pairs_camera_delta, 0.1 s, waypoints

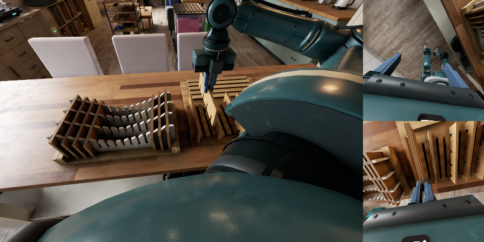R 89 -108 474, 0 66 75, 99 -9 7, 7. L -377 151 96, 0 66 75, 70 -54 47, 110. Base. Head -46 49. Camera 466, 0 -66 -75

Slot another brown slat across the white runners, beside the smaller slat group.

R: position x=-60 y=+1 z=-14 rotation rx=+0.0 ry=+0.0 rz=+0.4 grip=-7 | L: position x=+0 y=+0 z=+0 rotation rx=-0.2 ry=-0.1 rz=+0.0 | base forward=+0 left=+0 turn_left=-0.1
